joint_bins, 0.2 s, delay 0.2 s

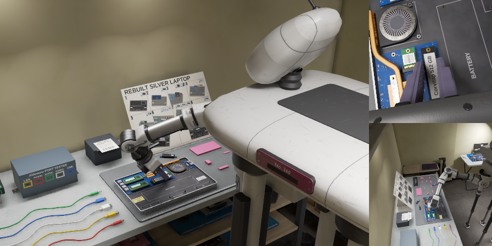R joints 33 100 -111 94 -96 101 153, 755 -32 41, -6 -58 -81, -100 8 1, 19. Torso joints 664. Base. Camera -446 739 962, 73 -53 -44, -59 -81 0

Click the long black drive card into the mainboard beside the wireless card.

128 130 129 128 129 129 127 0 128 128 128 128
